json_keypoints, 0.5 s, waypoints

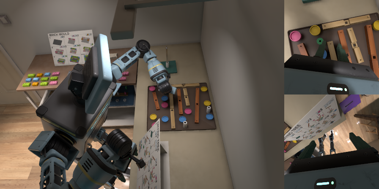R 431 -198 403, 0 0 -100, 0 -100 0, 110. L 364 522 90, -5 60 -80, 99 -5 -10, 37. Base. Camera 727 -471 1274, -35 56 -75, 91 39 -12
{"right": {"points": [430.7, -198.4, 523.1, 431.0, -133.4, 403.0, 430.9, -263.4, 403.1]}, "left": {"points": [369.4, 449.5, 185.4, 391.9, 520.6, 87.3, 335.7, 523.5, 92.7]}, "base": [0.0, 0.0, 0.000]}

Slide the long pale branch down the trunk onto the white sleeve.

{"right": {"points": [430.7, -198.8, 523.1, 431.0, -133.8, 403.1, 430.9, -263.8, 403.0]}, "left": {"points": [467.2, 307.8, 169.6, 457.4, 376.1, 67.4, 405.1, 355.9, 74.5]}}
